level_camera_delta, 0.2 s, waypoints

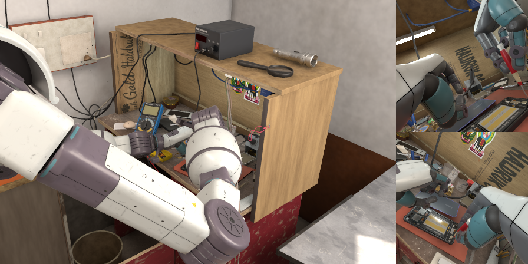R 81 737 1162, -4 100 8, 55 -4 83, 0, tips 21 44 153, 24 70 155, 9 56 79. L 44 764 1284, 73 65 21, -57 75 -34, 0, tips 24 -45 133, 27 -72 136, 9 -54 92. Base. Camera 1592, 1 47 88, 100 -3 0

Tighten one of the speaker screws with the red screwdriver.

R499502499499549499500t503513496i502487495m500500500 L500500500t500500500i500500500m500500500
